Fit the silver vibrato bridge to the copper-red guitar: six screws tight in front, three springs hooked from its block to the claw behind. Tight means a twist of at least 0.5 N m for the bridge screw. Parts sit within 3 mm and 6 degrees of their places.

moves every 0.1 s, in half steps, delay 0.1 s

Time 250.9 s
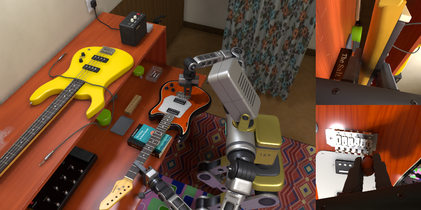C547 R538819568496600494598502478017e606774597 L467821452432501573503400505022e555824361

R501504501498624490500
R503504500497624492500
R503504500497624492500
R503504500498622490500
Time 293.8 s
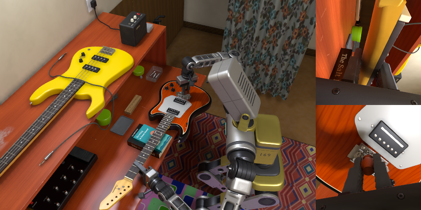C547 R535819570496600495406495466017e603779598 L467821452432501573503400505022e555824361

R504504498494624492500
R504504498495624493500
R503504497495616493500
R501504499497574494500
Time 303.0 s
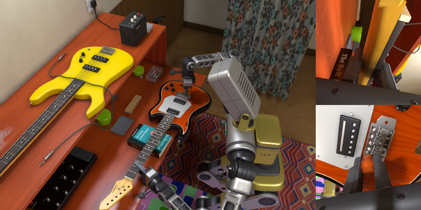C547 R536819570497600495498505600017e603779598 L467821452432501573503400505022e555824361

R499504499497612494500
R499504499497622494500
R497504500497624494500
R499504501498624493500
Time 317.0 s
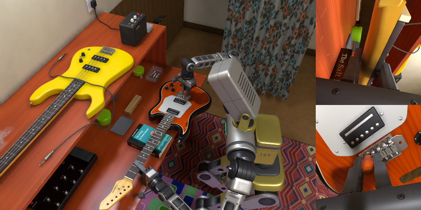C547 R535821569497600495435501576017e603779598 L467821452432501573503400505022e555824361

R500500500501454501500
R500496500503404503500
R500496500503382506500
R500498500503382506500
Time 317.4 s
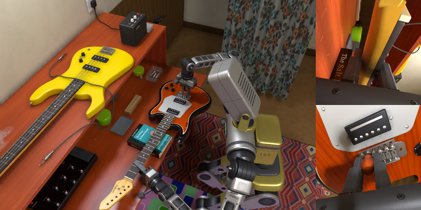C547 R535820569497600495413500550017e602780598 L467821452432501573503400505022e555824361

R500498500503382506500
R500500500503380506500
R500500500503380506500
R500500500503382506500
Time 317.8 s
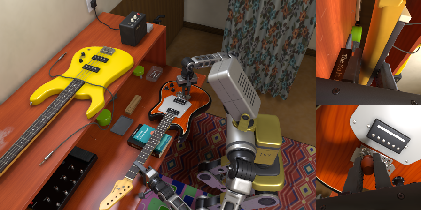C547 R535820570497600495407496463017e602780598 L467821452432501573503400505022e555824361

R499500499502382507500
R499500499503382506500
R500500500503380506500
R500500500503380506500
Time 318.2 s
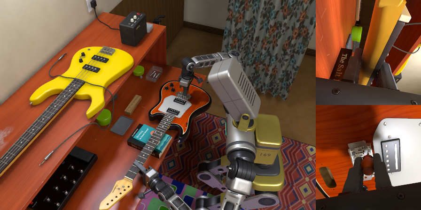C547 R535820569497600495470495405017e602780598 L467821452432501573503400505022e555824361

R500500500503382506500
R500502500503382506500
R500500500503382506500
R499500499503382506500
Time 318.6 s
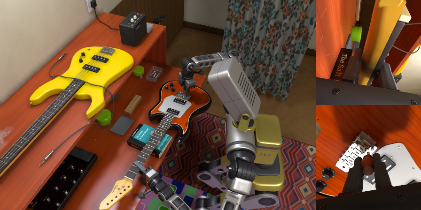C547 R536820570497600495556498417017e603779598 L467821452432501573503400505022e555824361

R497500500503380506500
R499500501503380506500
R500500500503382506500
R500500500503382506500
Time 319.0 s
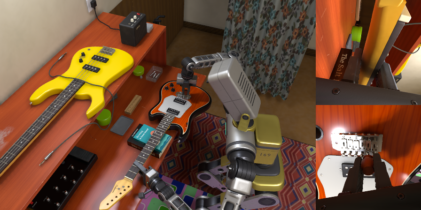C547 R535820570497600495600503493017e603780598 L467821452432501573503400505022e555824361

R500500500503382506500
R500500500503382506500e496508499
R499500499503380506500
R499500499503380506500
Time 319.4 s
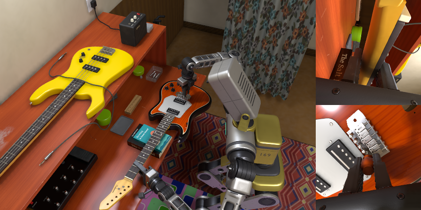C547 R535820569497600495568505573017e603780598 L467821452432501573503400505022e555824361

R500502500503382506500
R500506500503398506500
R500508500501476501500
R500506500498562496500
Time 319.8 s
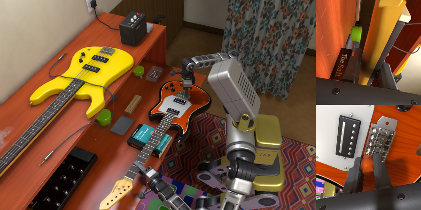C547 R535820569497600495490505599017e603780598 L467821452432501573503400505022e555824361

R500506500497604494500
R500506500498614493500
R500506500498616493500
R499506501497616494500
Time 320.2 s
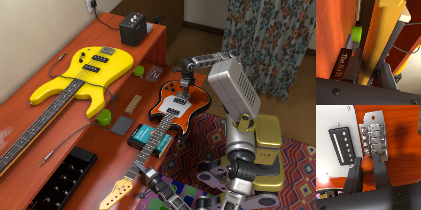C547 R535821569497600495547506588017e603780598 L467821452432501573503400505022e555824361

R499506501497616494500
R499506501498616493500
R499506501498616493500
R500506503498616493500
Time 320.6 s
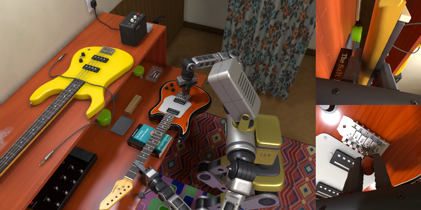C547 R535821569497600495594505534017e603780598 L467821452432501573503400505022e555824361

R500506503498616493500
R500506503498616493500
R500506503498616493500
R502506504497616492500
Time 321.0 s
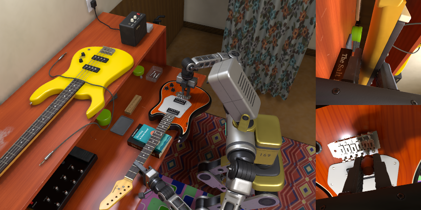C547 R535821569496600495584500445017e603780598 L467821452432502573503400505022e555824361

R502506504497616492500
R503506503497616492500
R503506503497616492500
R503506503497616492500
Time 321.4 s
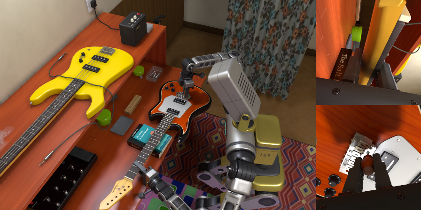C547 R535821569496600495526496404017e603779598 L467821452432501573503400505022e555824361

R503506503497616492500
R503506503497616492500
R503506500497616492500
R503506500497616492500
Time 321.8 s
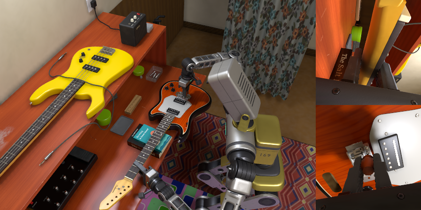C547 R535821569496600495438494422017e603779598 L467821452432501573503400505022e555824361

R503506500495616493500
R503506500495616493500
R503506500497616492500 L500508500
R503506500495608493500
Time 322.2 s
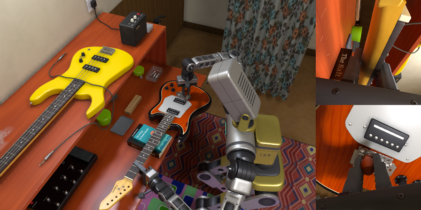C547 R535821569496600496400496493017e603779598 L467821452432501573504400505022e555824361

R501506499497570494500
R501506499
hold
hold
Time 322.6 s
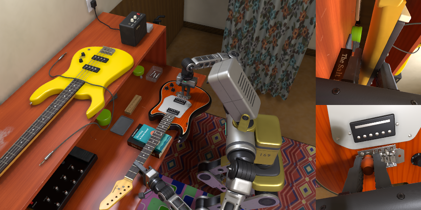C547 R535821569497600496409499541017e603780598 L467821452432501573503400505022e555824361

R503500500500460500500
R503496500503414503500
R500496500503392506500
R499498501503390506500
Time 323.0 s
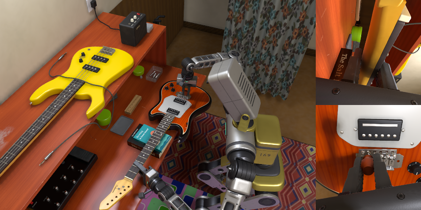C547 R536821569497600496401498511017e603780598 L467821452432501573503400505022e555824361

R499500501503390506500
R499500499503390506500
R499500499503390506500
R499500501503390506500
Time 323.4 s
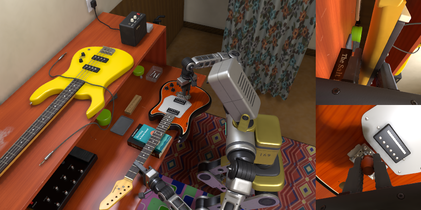C547 R535820570497600495425495434017e603780598 L467821452432501573503400505022e555824361

R500500500503390506500
R499500499503390506500
R499500499503390506500
R500500500503392506500
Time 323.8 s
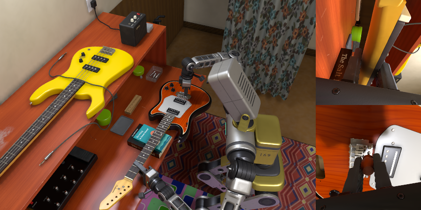C547 R535820569497600495498495400017e603780598 L467821452432501573503400505022e555824361

R500500500504392504500
R499500499504390504500
R499500499502390504500
R500500500502390504500
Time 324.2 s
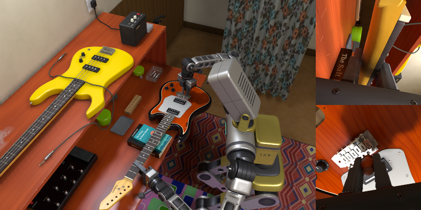C547 R535820569497600496572499431017e602781598 L467821452432501573503400505022e555824361

R500500500503390506500
R500500500503390506500
R500500500503390506500
R500500500503390506500
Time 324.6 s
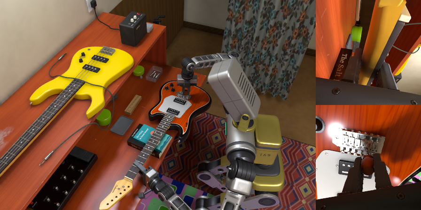C547 R535820569497600495600503507017e602781598 L467821452432501573503400505022e555824361

R500500500503390506500
R500500500503390506500
R500500500503390506500
R500502500503390506500
